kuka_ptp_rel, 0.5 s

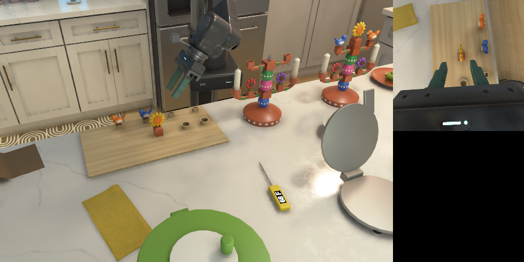R joints 9 40 76 -41 58 -89, 633 -260 1085, 11 -57 -81, -98 -19 0, 45. Torso joints 488. Base. Camera 1571 -359 1613, -79 15 -59, 18 98 0

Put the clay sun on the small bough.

PTP_REL {A1 5.26, A2 5.10, A3 -0.90, A4 -2.02, A5 -6.23, A6 -0.78}
GRIP(42.1)
